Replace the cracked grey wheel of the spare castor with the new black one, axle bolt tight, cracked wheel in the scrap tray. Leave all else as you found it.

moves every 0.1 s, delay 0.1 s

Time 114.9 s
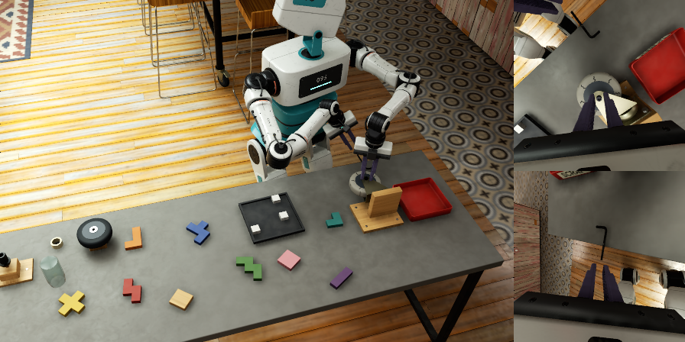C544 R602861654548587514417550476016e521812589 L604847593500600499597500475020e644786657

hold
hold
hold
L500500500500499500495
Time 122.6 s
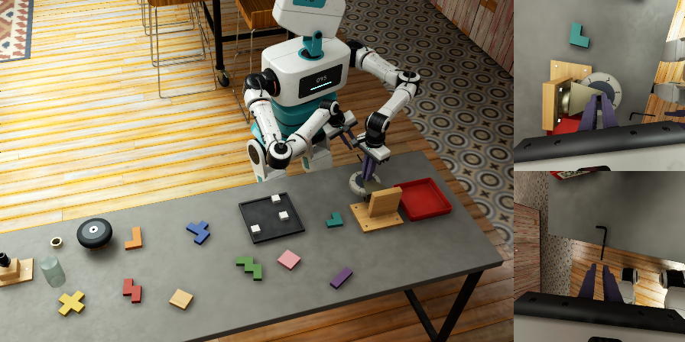C544 R602861654548587514417550476016e521813589 L604847593500600499429500570010e644785657

L501500501501441500500
L501500501501441500500
L501500502500441500500
L501500502500441500500
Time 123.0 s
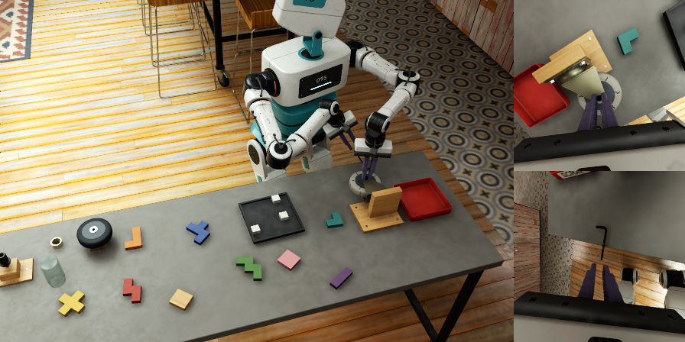C544 R602861654548587514417550476016e521813589 L604846593500600499400500499010e644784657

L501500502501441500500
L500500501501441500500
L500500501501442500500
L500500501500442500500
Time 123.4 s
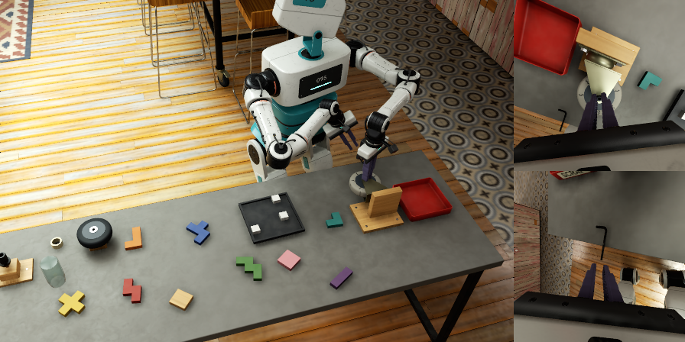C544 R602861654548587514417550476016e521813589 L604846593500600499448500415010e644783657

L500500501500445500510e500494501
L500500501500466501500
L500500501500488501500
hold
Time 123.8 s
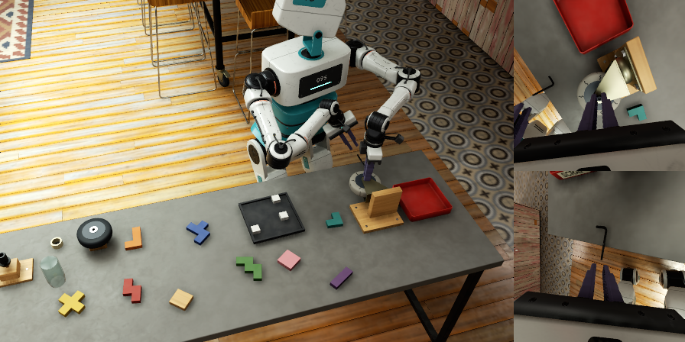C544 R602861654548587514417550476016e521813589 L604846593500600499498499400020e644781657

hold
hold
L500500500501505500500
L500500500500525499500
L500500500500547499500
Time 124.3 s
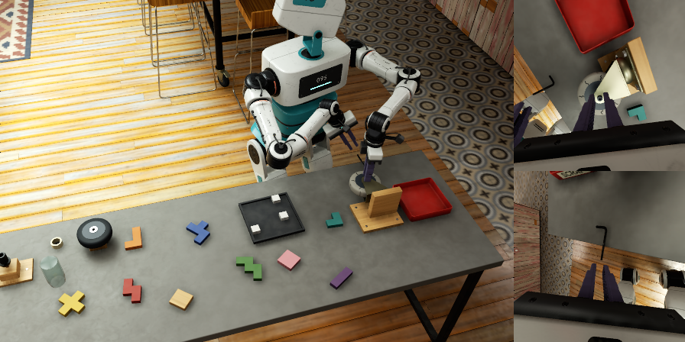C544 R602861654548587514417550476016e521813589 L604846593500600500496500400020e644782657

L500500500500557500500
L500500499500559500500
L500500499500559500500
L500500500500559500500
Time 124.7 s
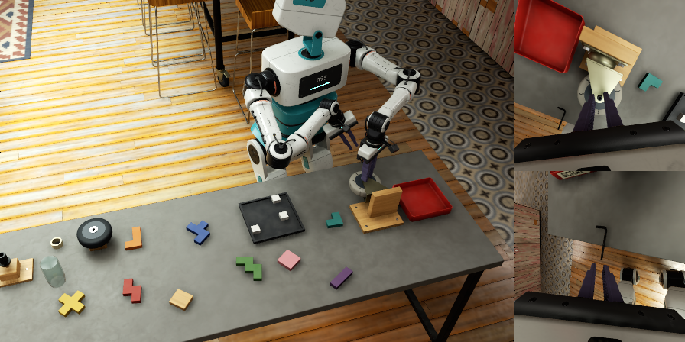C544 R602861654548587514417550476016e521812589 L604846593500600500419500442020e644783657

L500500500500558500500
L500500500500558500500
L500500500500559500500
L500500500500559499500
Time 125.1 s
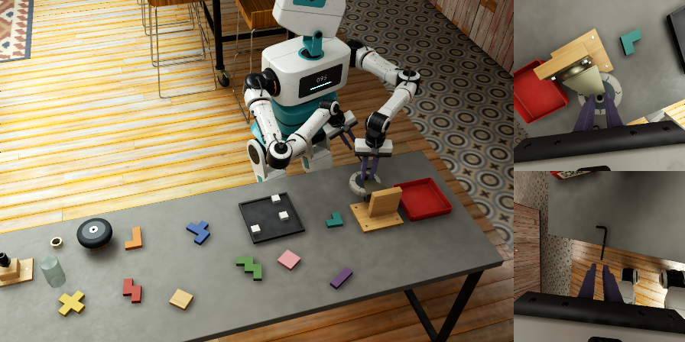C544 R602861654548587514417550476016e521812589 L604846593500600500404500527020e644784657

L500500500500559499500
L500500500500559500500
L500500500500559500500
L500500500500558500500
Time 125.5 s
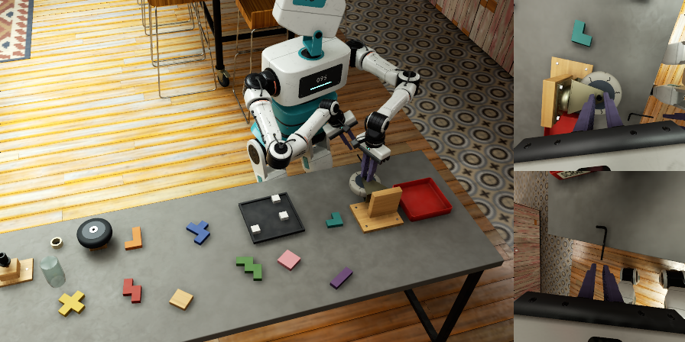C544 R602861654548587514417550476016e521813589 L604846593500600499462501592020e644785657

L500500500500558500500
L500500500500559500500
L500500500500559499500
L500500500500559499500
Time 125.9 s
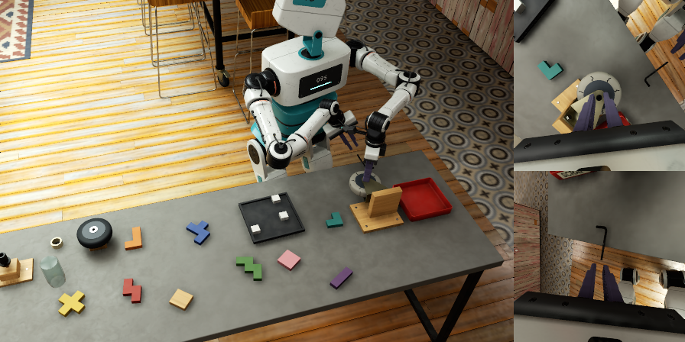C544 R602861654548587514417550476016e521813589 L604846593500600499538501593020e644785657

L500500500501559500500
L500500500501558500500
L500500500500558499500
L500500500500555499500
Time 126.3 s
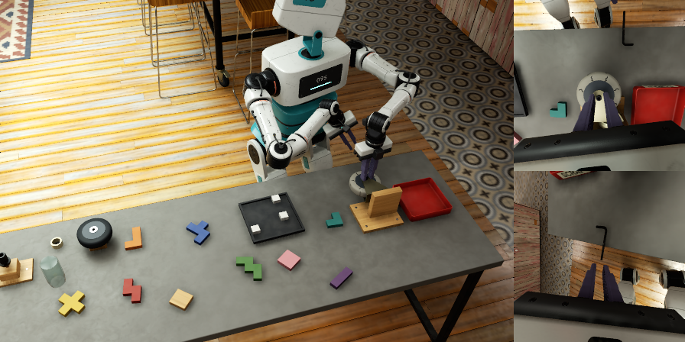C544 R602861654548587514417550476016e521813589 L604846593500600500596500528020e644786657

L500500500500534500500
L500501500500512500500
hold
hold
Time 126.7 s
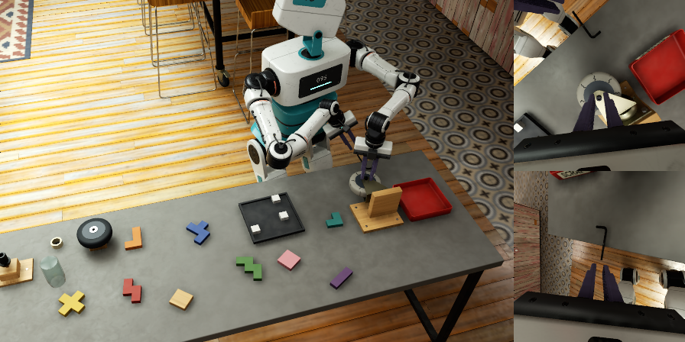C544 R602861654548587514417550476016e521813589 L604846593500600500597500476020e644786657

L500500500500499500488
hold
hold
hold
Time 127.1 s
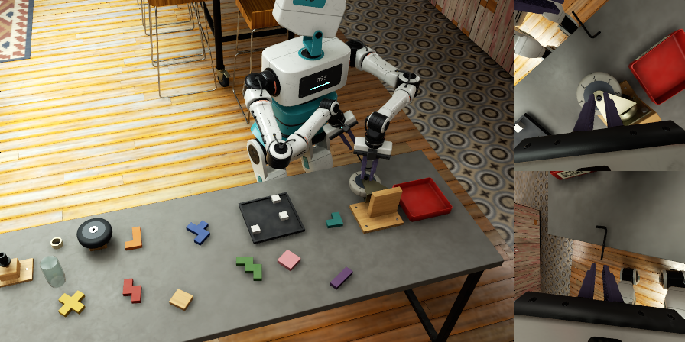C544 R602861654548587514417550476016e521813589 L604847593500600500597500476020e644786657

hold
L501500500500500500495
L501499500500496500500
L501499500500476500500
L501499500500454500500
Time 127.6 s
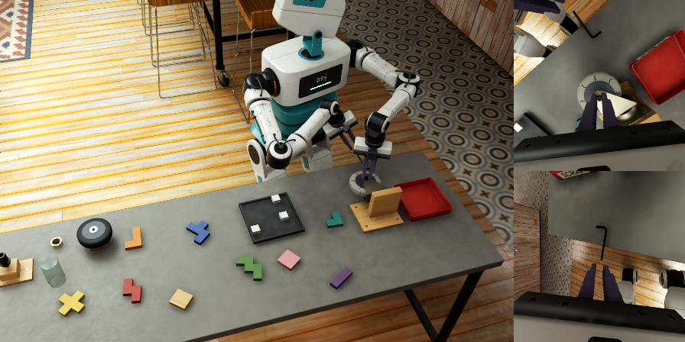C544 R602861654548587514417550476016e521813589 L604847593500600500598500478012e644786657

L501499500500445500500
L501499500500443500500
L501499500500442500500
L501499500500442500500
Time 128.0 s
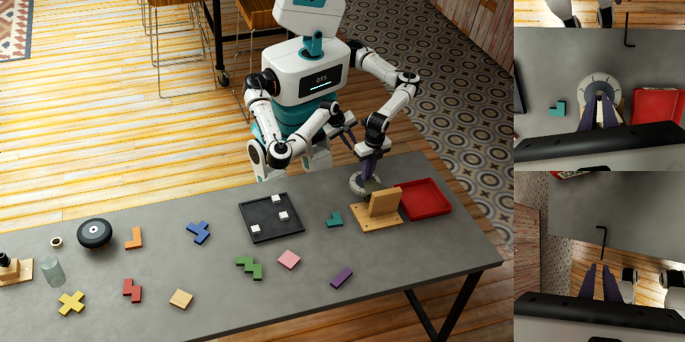C544 R602861654548587514417550476016e521812589 L604847593500600500579500561012e644785657

L501499500499443500500
L501499500499443500500
L501499500500442500500
L501499501500442500500
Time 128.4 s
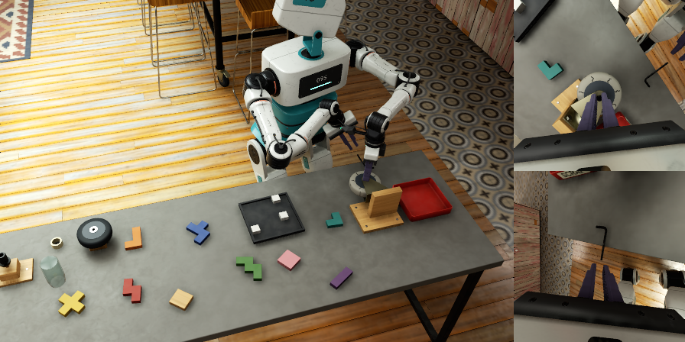C544 R602861654548587514417550476016e521812589 L604847593500600500505500600012e644785657

L501499501500442500500
L501499501500442500500
L501499501500443500500
L501499501500443500500
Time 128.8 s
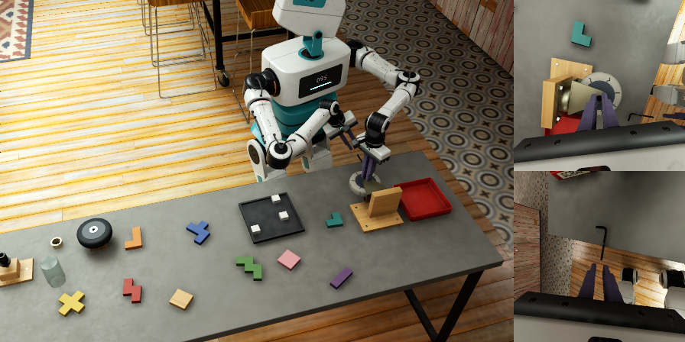C544 R602861654548587514417550476016e521813589 L604846593500600500426500568012e644785657

L501499501500442500500
L501499501500442500500
L501499501500442500500
L501499501500443500500
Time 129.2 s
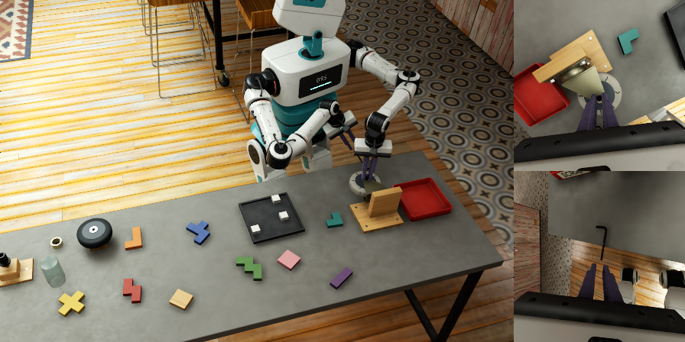C544 R602861654548587514417550476016e521813589 L604846593500600499401500487012e644784657

L501499501500443500500
L501499501500442500500
L500499501500442500500
L500499501500442500500e499494500
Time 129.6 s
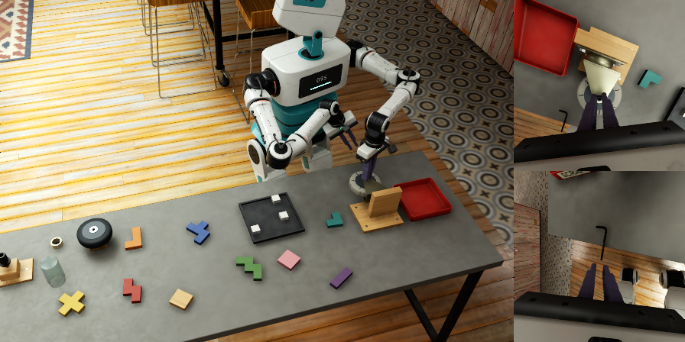C544 R602861654548587514417550476016e521813589 L604846593500600500446500416012e644783657

L500499501500443501500
L500499501500443501500
L500499501500443500500
L500500500500447500500
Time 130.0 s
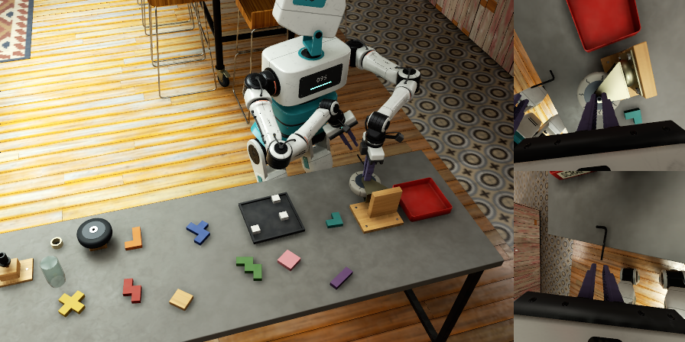C544 R602861654548587514417550476016e521812589 L604846593500600499519500402012e644781657

L500500500500467500500
L500498500
L500495500
L500492500500500500500
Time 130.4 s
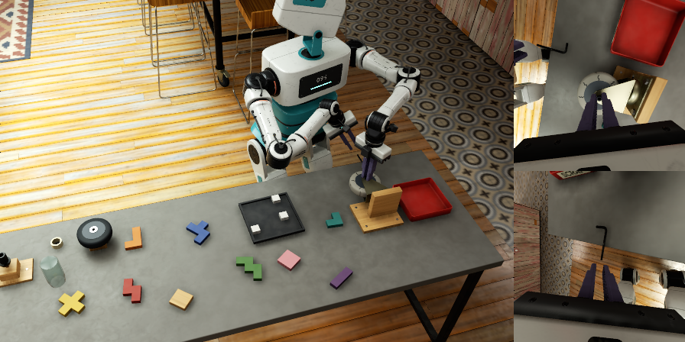C544 R602861654548587514417550476016e521812589 L604846593500600499564499424012e644780657

L500488500
L500483500
L500479500
L500478500
